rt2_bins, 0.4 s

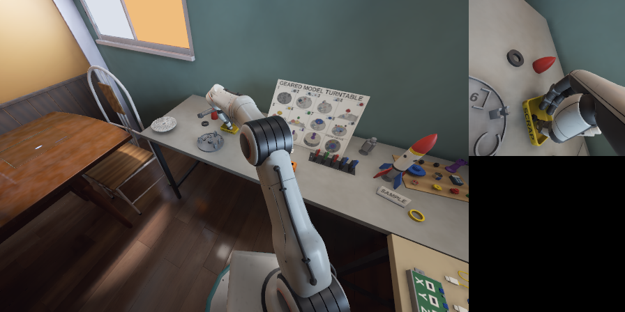R 827 257 34, 10 -33 -94, 96 28 0, 22, tips 21 45 177, 34 88 178, 9 88 178, -14 58 93, -31 57 81. Camera 22 164 635, 68 5 -73, 8 -100 0

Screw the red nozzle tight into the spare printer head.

0 126 124 151 128 128 126 204 128 124 128 128 131 128 128 132 128 128 127 129 128 127 130
